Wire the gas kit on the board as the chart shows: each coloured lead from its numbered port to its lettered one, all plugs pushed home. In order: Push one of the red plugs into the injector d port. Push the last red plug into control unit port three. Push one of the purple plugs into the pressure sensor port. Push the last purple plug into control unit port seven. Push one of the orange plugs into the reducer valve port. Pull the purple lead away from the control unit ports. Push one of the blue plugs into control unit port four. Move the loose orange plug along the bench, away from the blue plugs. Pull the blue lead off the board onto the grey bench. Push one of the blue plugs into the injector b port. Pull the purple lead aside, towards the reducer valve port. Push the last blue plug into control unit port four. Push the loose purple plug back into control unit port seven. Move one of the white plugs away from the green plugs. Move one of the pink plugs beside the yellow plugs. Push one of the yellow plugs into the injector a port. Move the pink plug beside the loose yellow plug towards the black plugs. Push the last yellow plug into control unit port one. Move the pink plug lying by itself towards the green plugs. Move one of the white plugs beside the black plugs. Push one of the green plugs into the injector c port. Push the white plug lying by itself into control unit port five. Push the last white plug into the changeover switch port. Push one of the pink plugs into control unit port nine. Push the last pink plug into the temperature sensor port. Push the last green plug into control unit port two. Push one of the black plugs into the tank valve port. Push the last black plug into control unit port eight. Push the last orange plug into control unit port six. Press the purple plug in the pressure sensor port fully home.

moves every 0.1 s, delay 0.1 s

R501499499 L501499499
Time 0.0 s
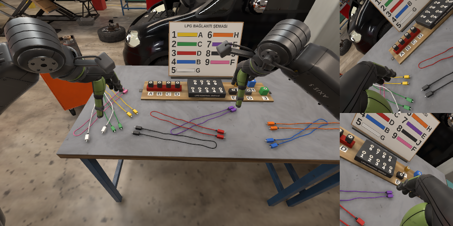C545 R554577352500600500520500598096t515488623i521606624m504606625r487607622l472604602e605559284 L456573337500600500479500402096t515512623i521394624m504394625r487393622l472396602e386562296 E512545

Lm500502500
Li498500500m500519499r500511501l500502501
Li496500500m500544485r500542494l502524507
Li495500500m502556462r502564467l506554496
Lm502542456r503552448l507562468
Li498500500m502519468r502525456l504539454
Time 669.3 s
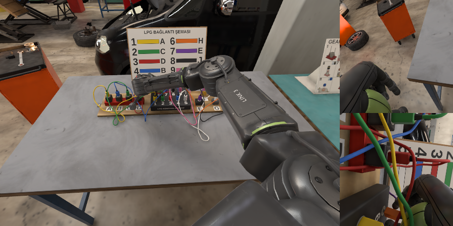C545 R484620414561564547439500579009t515529624i515563625m506544574r490540566l479539560e533556343 L372583261512599511568500427011t515472624i515434625m506457575r490460566l478461559e385550161 E467545

Rt500504500i501495500
Ri500499500
Rt500504500
Rt500505499i501492498
Rt501516494i503480493m500500497r500500498l500500498
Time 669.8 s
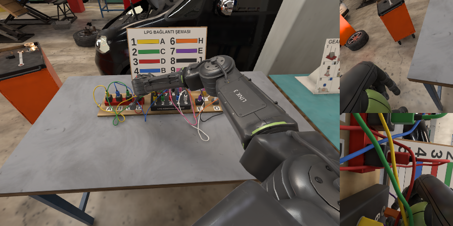C545 R484620414561564547439500579004t515533625i515561626m506544574r490540566l479539560e533556343 L372583261512599511568500427011t515472624i515434625m506457575r490460566l478461559e385550161 E467545

Rt503527488i506470486r500500497
Rt503530486i506468484m500500497l501500497
Rm500500497r500500497
Rm500500497r500500497l501501497
Ri506468484m500500497r500500497
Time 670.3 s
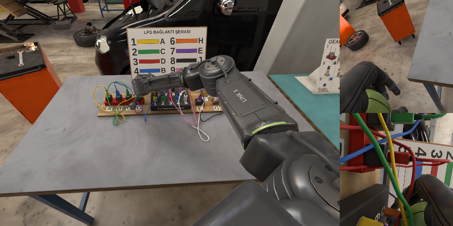C545 R484620414561564547439500579000t515536624i516558626m506544570r490540563l479539557e533556343 L372583261512599511568500427011t515472624i515434625m506457575r490460566l478461559e385550161 E467545

Rm500500497r500500497l500500498
Rm500500497r500500497l500500498
R503501499
R504502499m500500497r500501498l500501498
R505503499
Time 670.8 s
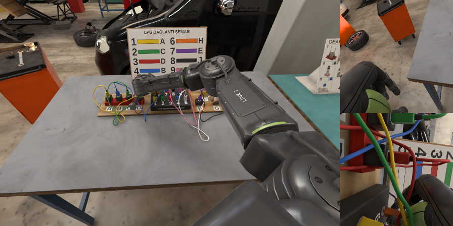C545 R484620414560564547439500579000t515536624i516559626m506544566r490540559l479540553e533556343 L373583261512599511568500427011t515472624i515434625m506457575r490460566l478461559e385550161 E467545

R505504499
Ri507467484m500501498r499501499l500501499
hold
R505504500
Rt504529487i507466483r500501499
hold
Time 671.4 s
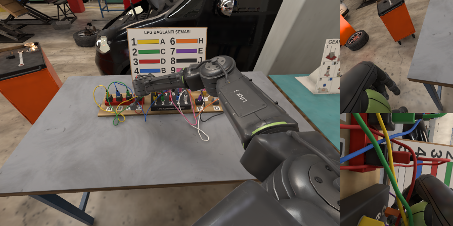C545 R484620415560564547439499579001t515537624i516559626m506545563r490541557l478541552e534556343 L373583261512599511568500427011t515472624i515434625m506457575r490460566l478461559e385550162 E467545

hold
R505505499
R506506499
R506507500
R507508500499500499500
hold
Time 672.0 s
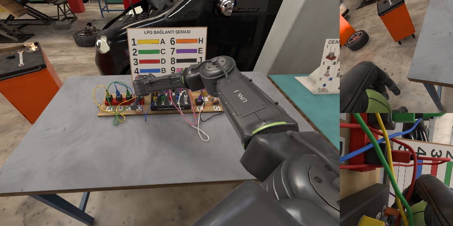C545 R485621415560564548439499579000t515537624i516559626m506545563r490542556l478541551e534557343 L373583261512599511568500427011t515472624i515434625m506457575r490460566l478461559e385550162 E467545

hold
R506509500
R506510500
R506512499
R507512499
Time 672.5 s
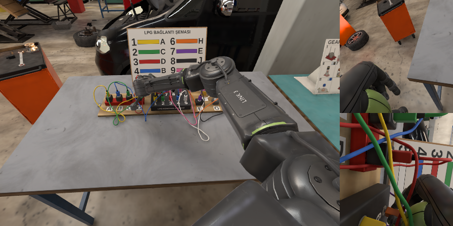C545 R485621415560564548438499579000t514537623i516559626m506545563r490542556l478541551e534557343 L373583261512599511568500427011t515472624i515434625m506457575r490460566l478461559e385550162 E467545

R507511500
R507509499
hold
hold
R504505500
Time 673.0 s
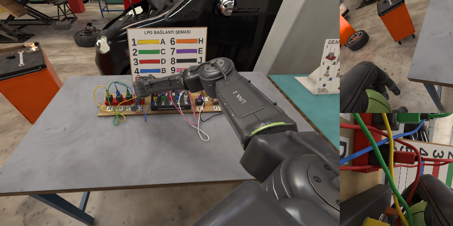C545 R485622415560564548438499579000t514537623i515560626m506545563r490542556l478541551e533558343 L373583261512599511568500427011t515472624i515434625m506457575r490460566l478461559e385550162 E467545

R501501500
R500500500
R501499499
R502498499
hold
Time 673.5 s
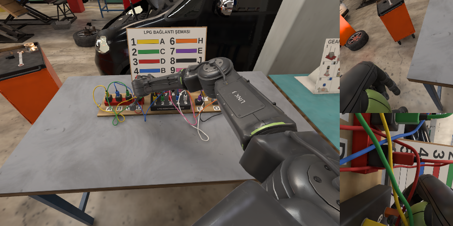C545 R484622415561564547439500579000t514537624i516559626m506545563r490542556l478541551e532557343 L373583261512599511568500427011t515472624i515434625m506457575r490460566l478461559e384550162 E467545

hold
hold
R502499500r500501499
R502499501t503521492i505475489m500500502r500500501l500500501
Rt501505498i501492496m500499504r500499504l501498503
Rt500493500i500505499m500497508r500499506l501498507
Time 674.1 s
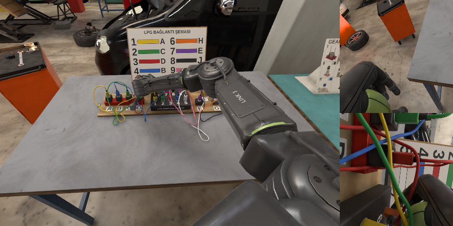C545 R484621415561564547439500579001t515536624i516559626m506545564r490542557l478541552e533557343 L372583261512599511568500427011t515472624i515434625m506457575r490460566l478461559e385550161 E467545

Rt500492500i499507499m500499509r500499505
Rt500492501i499507500
Rt500493501r500500502l500500502
Ri500501500m500500502r500500502
R498495497r500500502
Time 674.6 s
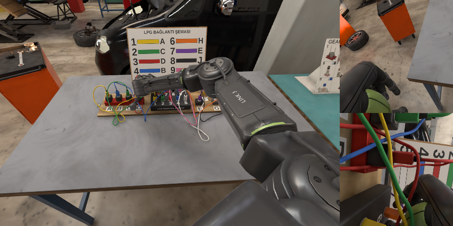C545 R484621415561564547439501579014t515526625i515566625m507544573r490541563l479539559e532557342 L372583261512599511568500427011t515472624i515434625m506457575r490460566l478461559e385550161 E467545

R494490494t500499500r500500502l500500501
R489484490
R486479487t500501500r500499501
R484475486
R484472486t500502500
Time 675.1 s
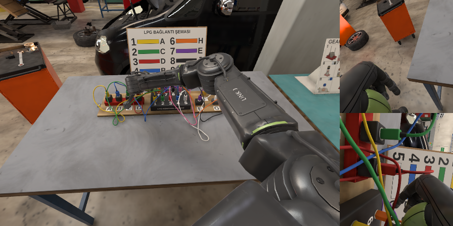C545 R479614411561564547438500579014t515526625i515566625m507543575r490540566l479539560e531554342 L372583261512599511568500427011t515472624i515434625m506457575r490460566l478461559e385550161 E467545

R485469487t500502500e491482498
R488467489
R491465492
R494466494
R497478496
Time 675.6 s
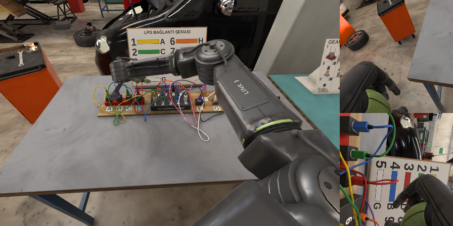C545 R471597405561564547439500579012t515528625i515566625m507543575r490540566l479539560e528546342 L372583261512599511568500427011t515472624i515434625m506457575r490460566l478461559e385550161 E467545

R500492498
hold
hold
R501493500
R502485500
R505477498
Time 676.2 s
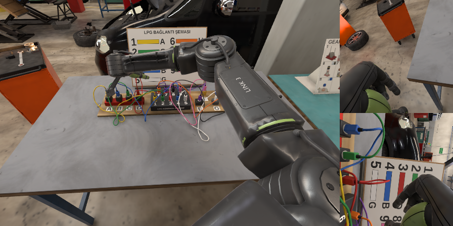C545 R470593404561564547439501579012t515528625i515566625m507543575r490540566l479539560e528543341 L373583261512599511568500427011t515472624i515434625m506457575r490460566l478461559e385550161 E467545

R510475495e510486500
R521483490499499502500e525485501
R533493484497499504500
R542498480495499507500
R547498478493499508500
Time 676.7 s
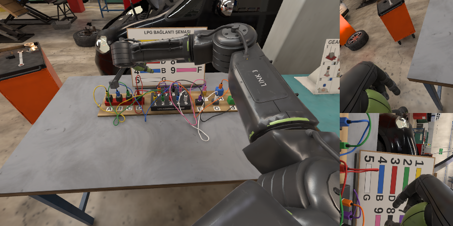C545 R479584400558566547438500578012t515528625i515566625m507543575r490540566l479539560e540536342 L373583261513599511568500427011t515472624i515434625m506457575r490460566l478461559e385550161 E467545

R549499477492499509500
R548500477492499509500
R548500477492499509500e560505482
R548500477492498509500e558508477
R548499477492498508500e557511472
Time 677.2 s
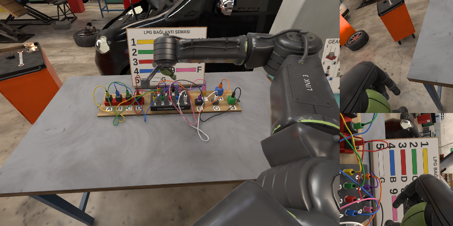C545 R503584388545581538435500576012t515528625i515566625m507543575r490540566l479539560e572538337 L372583261512599511568500427011t515472624i515434625m506457575r490460566l478461559e384550161 E467545

R548500477492499508500
R548500477492499509500
R548500477492498509500
R548500477491498508500
R548500477491498508500
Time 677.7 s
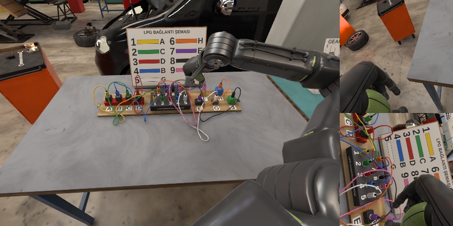C545 R527585375530591528433499574012t515528625i515566625m507543575r490540566l479539560e601547318 L372583261512599511568500427011t515472624i515434625m506457575r490460566l478461559e384550162 E467545

R548500477492499508500
R547500477492499508500
R546500478492498508500e517527455
R547500478491498508500e512527457
R547501478491498508500e508523460
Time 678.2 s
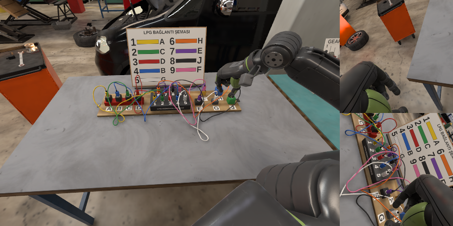C545 R552585362514598514430500572012t515528625i515566625m507543575r490540566l479539560e617561292 L372583261512599511568500427011t515472624i515434625m506457575r490460566l478461559e384550162 E467545

R547501479491498508500e505519464
R547501478491499508500e502517470
R546500478491499507500e500514476
R547501478491498507500
R546501479491498507500
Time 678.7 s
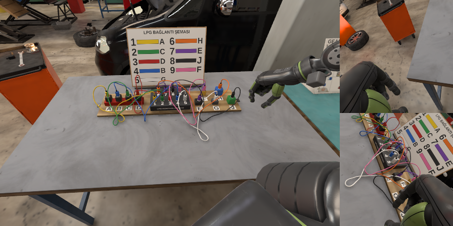C545 R577586349498600499428499570012t515528625i515566625m507543575r490540566l479539560e619572273 L372583261512599511568500427011t515472624i515434625m506457575r490460566l478461559e384550162 E467545

R545502480491498507500
R541501481491498507500
R530500486492499505500
R519500492494499503500
R509500497
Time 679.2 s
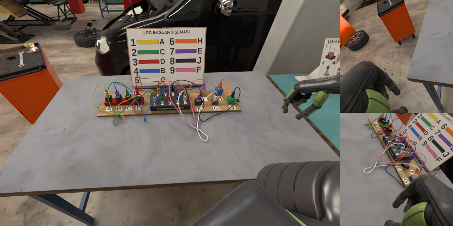C545 R599587338484597484426499567012t515528625i515566625m507543575r490540566l479539560e619573266 L372583261512599511568500427011t515472624i515434625m506457575r490460566l478461559e383550162 E467545

R502500500499500500500
hold
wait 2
R498499501
R497499502
hold
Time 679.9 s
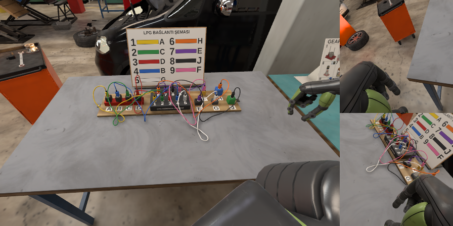C545 R602587337483597481426500567012t515528625i515566625m507543575r490540566l479539560e619572266 L372583261512599511568500427011t515472624i515434625m506457575r490460566l478461559e384550162 E467545

hold
R492499504502500498500
R484498509504501496500
R473498515507502494500
R463498521509503492500
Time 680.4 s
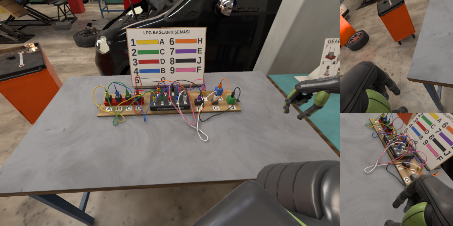C545 R598587339486598484426500567012t515528625i515566625m507543575r490540566l479539560e619572267 L372583261512599511568500427011t515472624i515434625m506457575r490460566l478461559e383550162 E467545

R457498525510503490500
R455500526510503490500
R454501527510503491500e500493520
R455503527510503491500e499491525
R455504527510503491500e498487529
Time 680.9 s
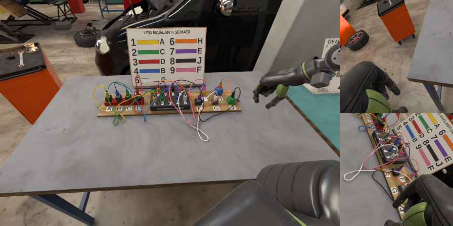C545 R577587352503600502430501571012t515528625i515566625m507543575r490540566l479539560e620569274 L372583261512599511568500427011t515472624i515434625m506457575r490460566l478461559e384550162 E467545

R455505526510503490500e496483534
R455506526510503490500e491480541
R455508527509503490500e488478545
R455510527509503490500
R454512527510503490500
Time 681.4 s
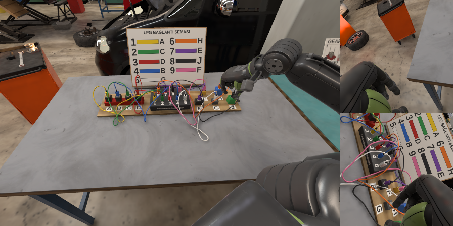C545 R554590367522596518434501575012t515528625i515566625m507543575r490540566l479539560e616559294 L372583261512599511568500427011t515472624i515434625m506457575r490460566l478461559e384550162 E467545

R455512526510503490500
R456513526509503490500e461481551
R457515528509503490500e455483550
R461518528509503489500e451486545
R473524526509503489500
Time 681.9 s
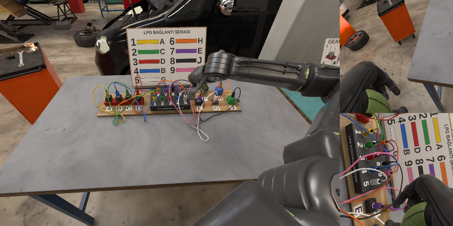C545 R530597382540586532438500578012t515528625i515566625m507543575r490540566l479539560e597548322 L372583261512599511568500427011t515472624i515434625m506457575r490460566l478461559e384550162 E467545

R488526524509503489500
R505526520507502491500
R515524516505501494500
R520523513503501497500
R519521512
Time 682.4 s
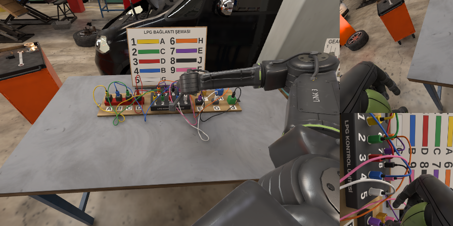C545 R526610394556573540441501581012t515528625i515566625m507543575r490540566l479539560e583549333 L372583261512599511568500427011t515472624i515434625m506457575r490460566l478461559e384550161 E467545

R514516509
R510511506
R506504503
hold
R501499499
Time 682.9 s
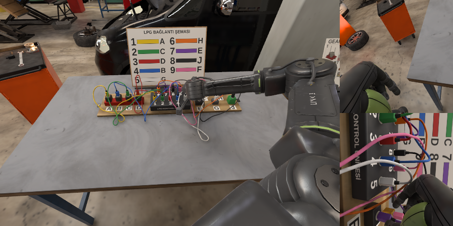C545 R532618399557572541441501581012t515528625i515566625m507543575r490540566l479539560e584552332 L372583261512599511568500427011t515472624i515434625m506457575r490460566l478461559e384550161 E467545

hold
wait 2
R501498499
R501498498
hold
R501499499
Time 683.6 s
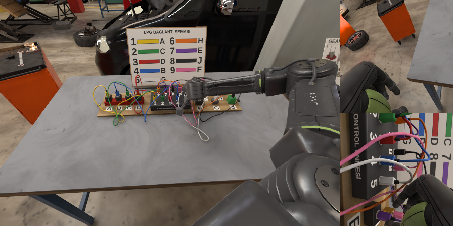C545 R532618399557572541441500581012t515528625i515566625m507543575r490540566l479539560e584552332 L372583261512599511568500427011t515472624i515434625m506457575r490460566l478461559e384550162 E467545

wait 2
R503502501
R506505503
R507507503
R507507503
R506506504
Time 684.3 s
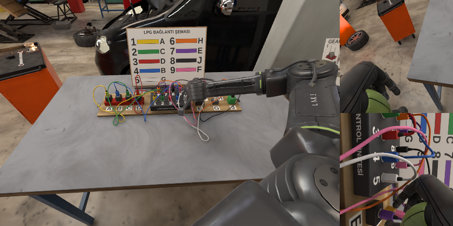C545 R534620400557572541441501581012t515528625i515566625m507543575r490540566l479539560e585553331 L372583261512599511568500427011t515472624i515434625m506457575r490460566l478461559e384550162 E467545

R506505503
R504503502
hold
hold
Rt500506500i500496500
